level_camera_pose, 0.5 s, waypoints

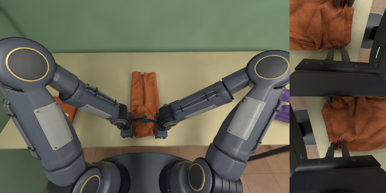R 60 665 248, -14 99 10, 0 -10 100, 21. L -68 665 251, 14 99 9, 1 8 -100, 21. Base. Head 0 54. Camera 680, 0 81 58, 100 0 0
R515666312486599510500490600021 L483666313514599509501508400021 B500500500 E500500

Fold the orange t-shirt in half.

R515667313486599509500491600011 L484667314514599509501508400010 E500499
